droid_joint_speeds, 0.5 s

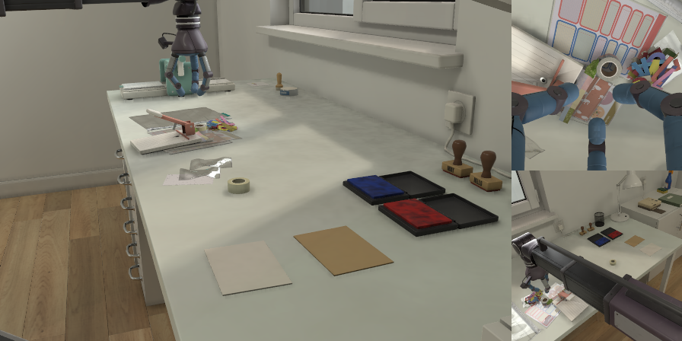R joints 34 133 133 0 -90 3, 634 -393 117, -1 0 -100, 80 -61 -1, 36, tips 0 -28 145, 22 13 144, -22 13 145. Torso joints 624. Camera -482 -1164 345, 84 45 -32, 46 -89 -3

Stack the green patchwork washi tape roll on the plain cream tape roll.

[-0.01, 0.010, 0.010, 0.00, 0.00, 0.01, 0.66, 0.000, 0.000, 0.000, 0.000, 0.000, 0.000, 0.000, 0.000, 0.000, 0.000]
